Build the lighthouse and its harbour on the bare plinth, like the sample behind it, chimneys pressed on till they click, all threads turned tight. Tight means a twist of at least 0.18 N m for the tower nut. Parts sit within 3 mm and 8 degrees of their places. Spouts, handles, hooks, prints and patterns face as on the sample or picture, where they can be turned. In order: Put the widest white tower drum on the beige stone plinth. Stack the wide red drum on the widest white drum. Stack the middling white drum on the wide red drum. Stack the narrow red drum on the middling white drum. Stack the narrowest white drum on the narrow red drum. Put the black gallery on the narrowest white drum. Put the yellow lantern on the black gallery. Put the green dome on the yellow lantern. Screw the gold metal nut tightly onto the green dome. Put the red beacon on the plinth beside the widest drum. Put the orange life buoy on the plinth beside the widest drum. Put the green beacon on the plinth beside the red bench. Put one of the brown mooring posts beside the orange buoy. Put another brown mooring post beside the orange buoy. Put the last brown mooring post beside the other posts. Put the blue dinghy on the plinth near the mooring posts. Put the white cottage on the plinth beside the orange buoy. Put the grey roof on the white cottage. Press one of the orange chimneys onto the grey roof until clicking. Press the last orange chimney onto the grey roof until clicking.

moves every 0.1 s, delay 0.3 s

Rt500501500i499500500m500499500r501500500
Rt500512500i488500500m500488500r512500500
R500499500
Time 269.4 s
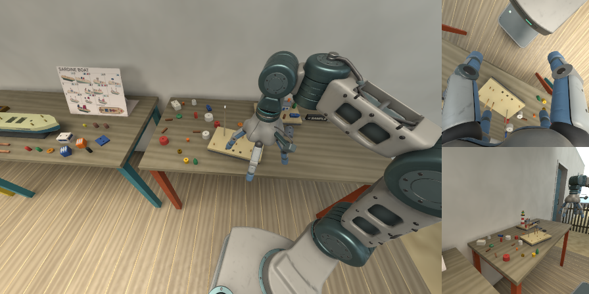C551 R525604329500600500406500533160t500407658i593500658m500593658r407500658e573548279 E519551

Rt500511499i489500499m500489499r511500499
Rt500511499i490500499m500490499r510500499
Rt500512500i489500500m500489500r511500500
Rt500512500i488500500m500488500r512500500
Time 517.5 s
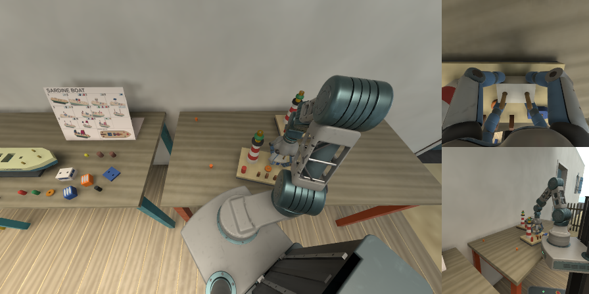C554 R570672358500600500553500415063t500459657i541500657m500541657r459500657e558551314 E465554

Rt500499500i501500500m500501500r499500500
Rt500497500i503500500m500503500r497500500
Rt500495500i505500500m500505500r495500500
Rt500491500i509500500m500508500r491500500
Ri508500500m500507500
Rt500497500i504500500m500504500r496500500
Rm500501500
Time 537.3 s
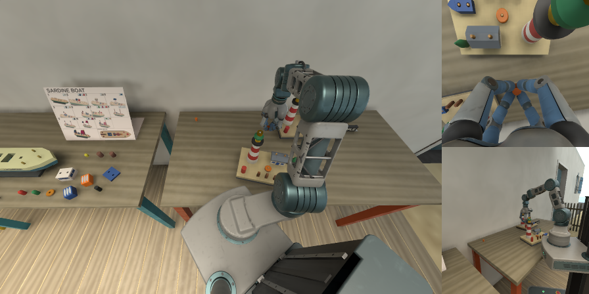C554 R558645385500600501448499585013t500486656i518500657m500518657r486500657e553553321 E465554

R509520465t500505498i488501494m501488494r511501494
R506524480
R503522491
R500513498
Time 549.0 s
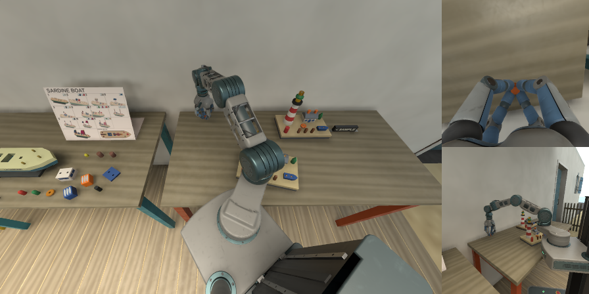C554 R478670433500600501448499585012t500484658i516500657m500515658r484500657e507582371 E465554

R556489475
R556489475
R555490475
R555490475
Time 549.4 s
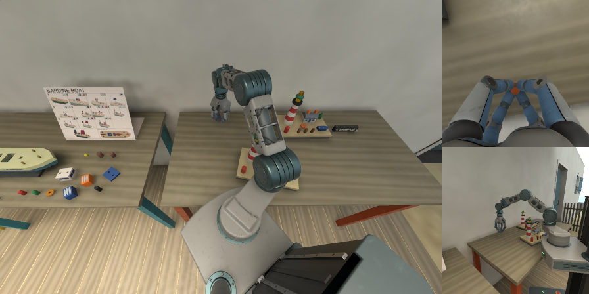C554 R499666423500600501448499585012t500484658i516500657m500515658r484500657e521573362 E465554

R555489475
R555489475
R556490474e529491472
R556490474e528493472
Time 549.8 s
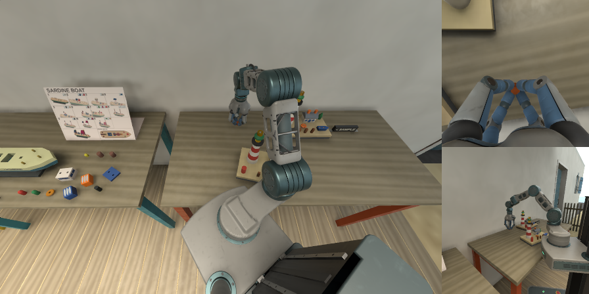C554 R526661411500600501448499585012t500484658i516500657m500515658r484500657e539563347 E465554

R555489473
R552489470
R549490466
R544490459
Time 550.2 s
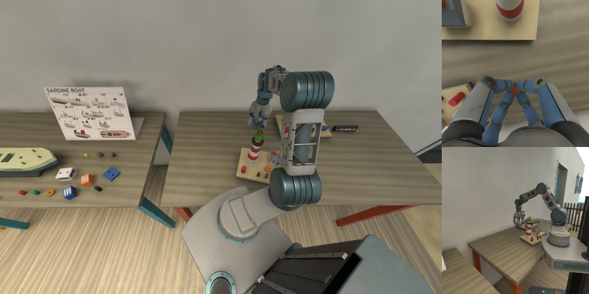C554 R548657401500600501448499585012t500484658i516500657m500515658r484500657e548560337 E465554

R537490453
R527491448
R517492447
R510497451
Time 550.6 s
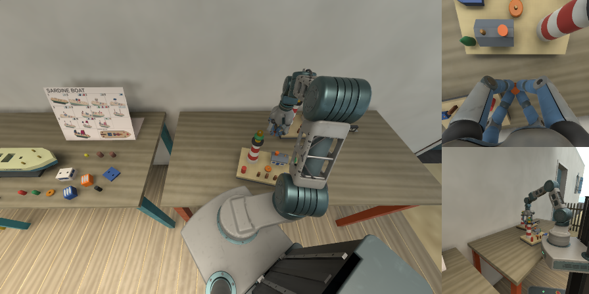C554 R568653384500600501448499585012t500484658i516500657m500515658r484500657e557555323 E465554

R506503458
R503510472
R501514485
R500510495
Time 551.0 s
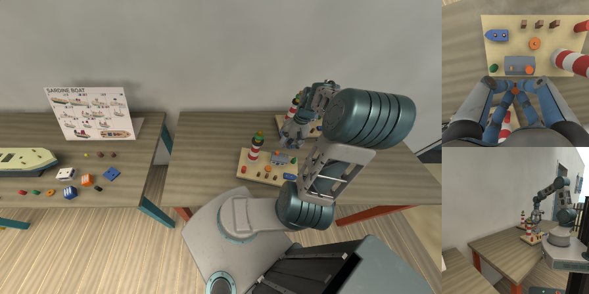C554 R575650362500600501448499585012t500484658i516500657m500515658r484500657e559550303 E465554

R500504499
Rm501486494
hold
hold
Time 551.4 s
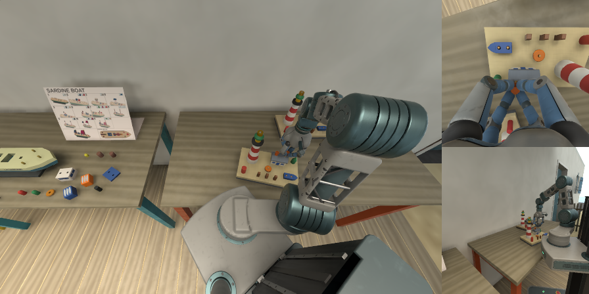C554 R576655356500600500448500585012t500484658i516500657m500515658r484500657e558549298 E465554

R499501500
R499502500
R499504501
R499504501
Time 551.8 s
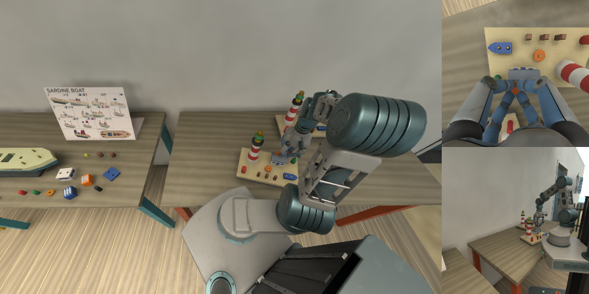C554 R576655356500600500448500585012t500484657i516500657m500515659r484500657e559549299 E465554

R500504500
R500504500m501486492
R500504500
R500504500
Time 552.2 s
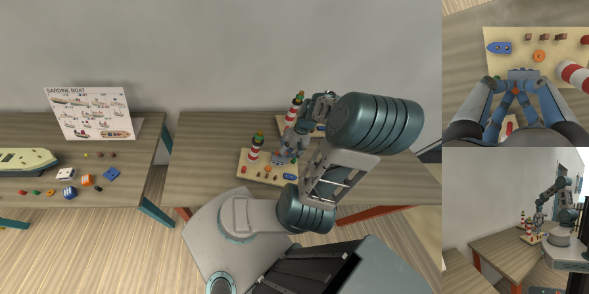C554 R575657356500600500448500585012t500484657i516500657m500515659r484500657e559550300 E465554

R500504500
hold
hold
hold
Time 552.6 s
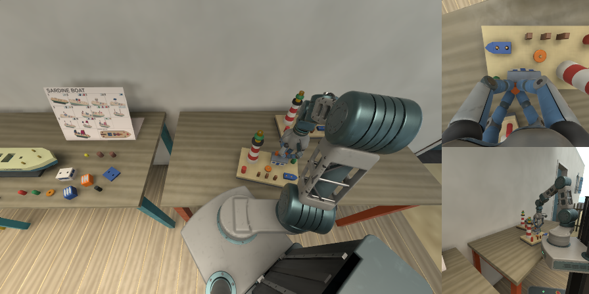C554 R575658356500600500448500585012t500484658i516500657m500515658r484500657e559550301 E465554

Rt500506497i491500496m501489495r509500496
R500500499t500502499i497500499m500496499r503500499
Rt500499500i501500500m500501500r499500500
Rt500497500i503500500m500503500r497500500
R500501500499500501500t500495499i505500499m500505499r495500499
Rt500496500
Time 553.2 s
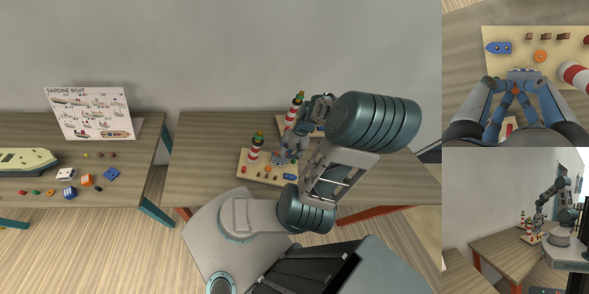C554 R575659356500600500448500585014t500483658i517500658m500516659r484500658e559550301 E465554

R500500500500500500500t500498500i502500500m500504500
Rr499500500
R500498500m500501500
R500492500m500500499
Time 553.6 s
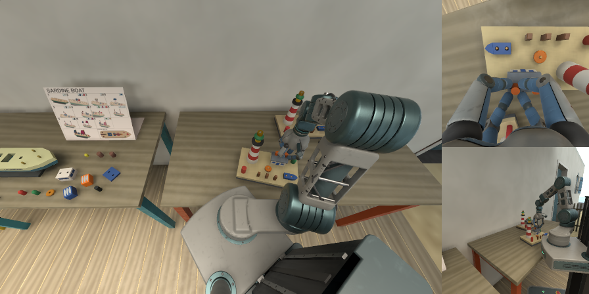C554 R575659356499600500448500585024t500478657i521500657m500521658r479500657e559550301 E465554

R500487500
R500490500
hold
hold
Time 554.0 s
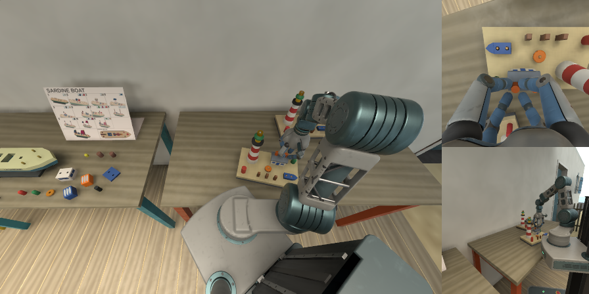C554 R575657356500600500448500585024t500478657i521500657m500522658r479500657e559550300 E465554

hold
Rt500505500i495500500m500496500r504500500
hold
Rt500505500i495500500m500495500r504500500
Rt500505500i495500500m500495500r504500500
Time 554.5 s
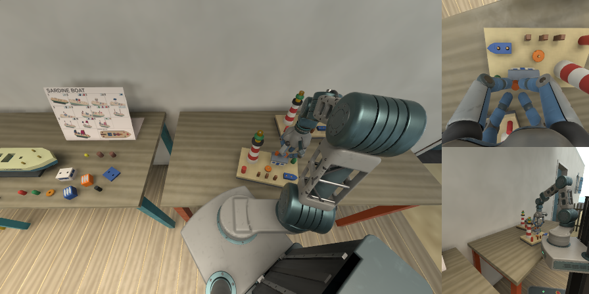C554 R575655356500600500448500585024t500478657i521500657m500521657r479500657e559549299 E465554

Rt500505500i495500500m500495500r504500500
Rt500505500i495500500m500495500r504500500
Rt500505500i495500500m500495500r504500500
Rt500505500i495500500m500495500r504500500
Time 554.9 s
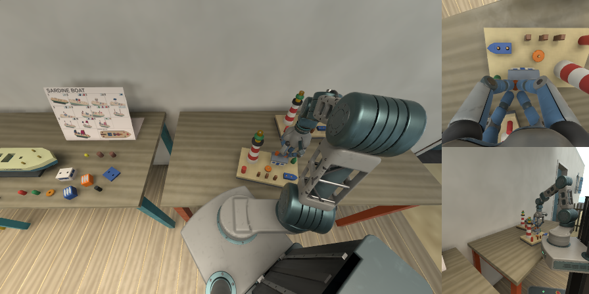C554 R575655356500600500448500585013t500484658i516500657m500516657r483500657e559549299 E465554

Rt500506500i494500500m500495500r505500500
Ri494500499m500494499r505500500
Rm500494499r506500499
Rt500506497i493500497m500495498r504500498
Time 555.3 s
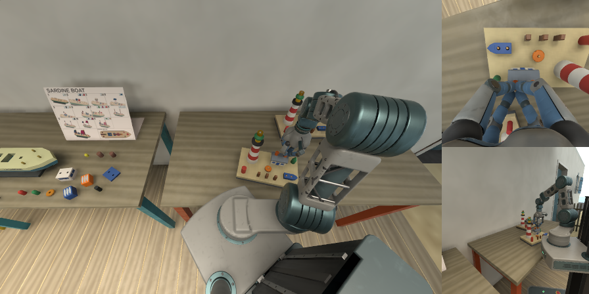C554 R575655356500600500448500585004t500489658i512500658m500512658r487500658e559549299 E465554

Rt500507496i490500495m500492496r507500496
hold
Ri490500495m500492495r508500496
R500503500
R500506500m500492496
R500507500i491500495
R500509500t500515491i478500487m500480488r520500488
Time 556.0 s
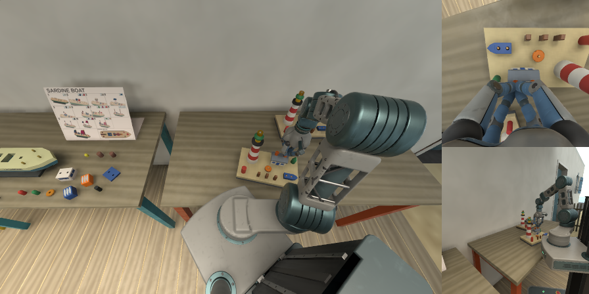C554 R575655356500600500448500585001t500490659i511500660m500510659r488500658e559549299 E465554

R500511500t500523485i466500476m500468477r532500478
R500513500t500527481i460500469m500462470r537500471
Rt500528481m500463471r536500472
Rt500528482i461500470m500463472
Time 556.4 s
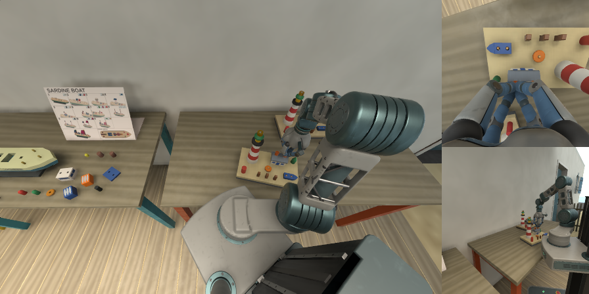C554 R576656356500600500448500585000t500491659i511500659m500510658r489500658e559549300 E465554

hold
hold
R500502501t500524484i465500474m500467475r532500476
R500491501t500509492i483500487m500484488r515500488
R500475500t500492498i505500497m500506497r495500498
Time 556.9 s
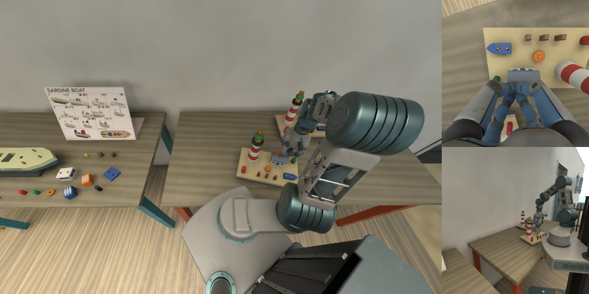C554 R576656357500600500448500585000t500492658i510500658m500509658r490500657e559549301 E465554

R499462499t500486500i513500499m500514500r488500500
R499463500r489500501
R500467501
R500474500
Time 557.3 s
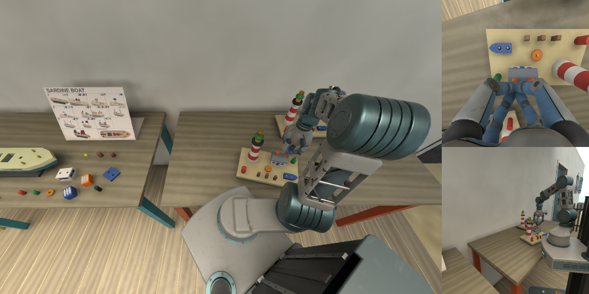C554 R575649356500600500448500585005t500488656i512500657m500512656r487500656e558549297 E465554

R500481499
R500490500
hold
hold
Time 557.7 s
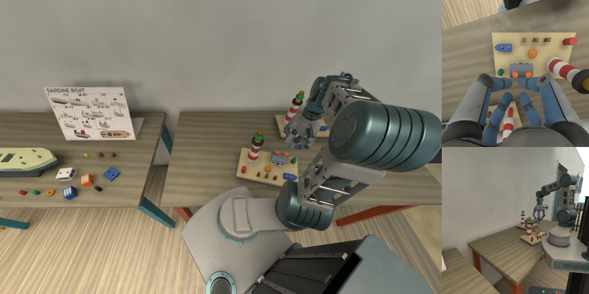C554 R575636356500600500448500585026t500478658i523500657m500522658r478500657e556547291 E465554

hold
hold
hold
hold
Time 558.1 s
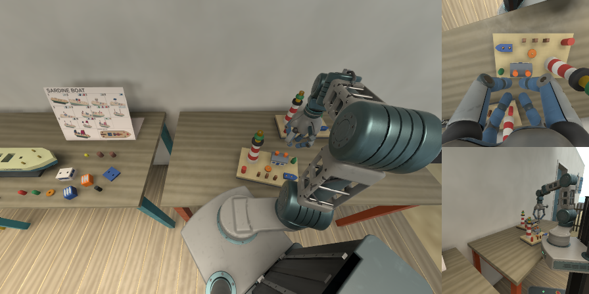C554 R575634356500600500448500585026t500478658i523500657m500523658r478500657e555547291 E465554

hold
hold
hold
hold
